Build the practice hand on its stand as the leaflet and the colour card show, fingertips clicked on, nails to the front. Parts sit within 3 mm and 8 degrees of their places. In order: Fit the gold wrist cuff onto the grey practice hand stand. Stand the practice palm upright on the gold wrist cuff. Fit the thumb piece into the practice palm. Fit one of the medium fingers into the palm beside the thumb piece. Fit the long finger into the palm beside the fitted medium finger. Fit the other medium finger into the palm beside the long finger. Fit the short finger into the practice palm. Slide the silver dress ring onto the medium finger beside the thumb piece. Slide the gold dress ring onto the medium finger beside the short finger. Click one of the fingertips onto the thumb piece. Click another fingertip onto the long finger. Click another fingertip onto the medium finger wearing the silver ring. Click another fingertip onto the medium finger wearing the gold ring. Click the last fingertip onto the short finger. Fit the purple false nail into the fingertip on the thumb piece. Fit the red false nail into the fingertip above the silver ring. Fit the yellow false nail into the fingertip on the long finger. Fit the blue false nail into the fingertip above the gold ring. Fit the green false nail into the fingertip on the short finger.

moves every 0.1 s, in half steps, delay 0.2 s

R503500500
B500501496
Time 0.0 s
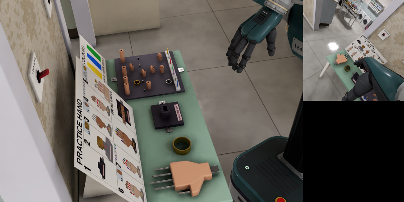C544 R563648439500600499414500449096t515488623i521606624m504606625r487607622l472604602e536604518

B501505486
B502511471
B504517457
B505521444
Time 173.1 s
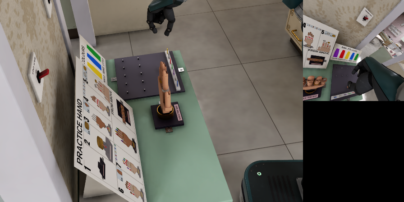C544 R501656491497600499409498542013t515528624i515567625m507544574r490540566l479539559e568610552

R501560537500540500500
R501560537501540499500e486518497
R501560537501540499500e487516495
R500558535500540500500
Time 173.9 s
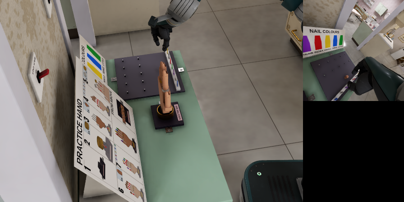C544 R500681507498600499446500584013t515528624i515567625m507544574r490540566l479539559e563619552

R501558537500542500500e485528495
R501558537500540500500
R501558537500540500500
R501560537500540500500
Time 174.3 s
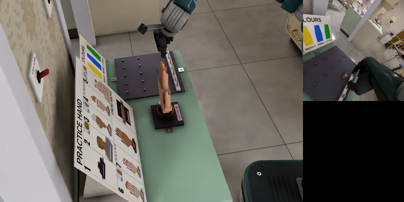C544 R500694515499600499473500596013t515528624i515567625m507544574r490540566l479539559e559625552

R500560535500538500500
R499558525500528500500
R501554513500516500500e489528494
R501534504500506500500
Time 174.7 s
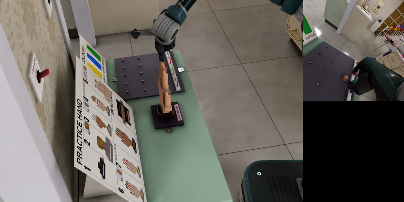C544 R500706523499600499501501600013t515528624i515567625m507544574r490540566l479539559e557632552

R503512500500502500500
hold
hold
R500514500
R500530500500498500500
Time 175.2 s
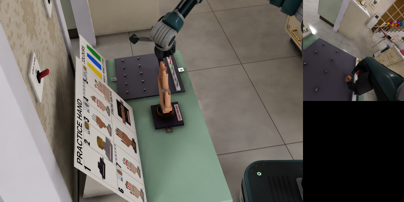C544 R500712524499600499506501600013t515528624i515567625m507544574r490540566l479539559e555636551

R500538500
R501534499
R501520499
hold
